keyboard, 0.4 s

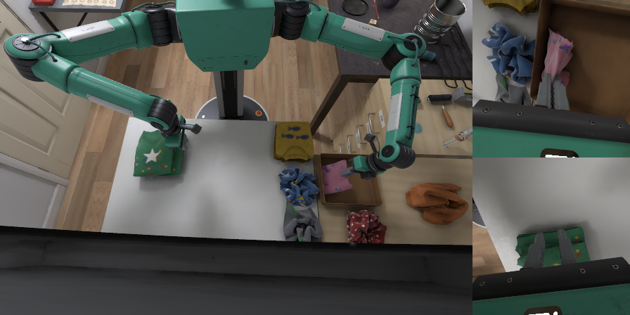R -206 788 373, 10 100 0, -4 1 -100, 22. L 417 855 273, -37 93 1, 93 37 -3, 3. Base. Camera 970, -1 93 37, 100 1 0

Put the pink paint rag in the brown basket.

L> d28 f10 j1 x1
